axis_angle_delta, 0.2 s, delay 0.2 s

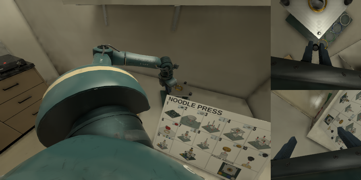R 407 -91 360, 0 0 -100, 0 100 0, 110. L 455 435 160, 34 -1 -94, 2 -100 1, 16. Base. Head 66 42. Camera 63 77 588, 30 69 -66, 92 -40 0

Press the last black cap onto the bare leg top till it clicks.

right position: 0.0 0.0 0.0
left position: 3.9 -0.5 -0.6; rotation: 0.39 -0.20 0.90 1.3; gripper: 0.0
base: 0.0 0.0 0.0
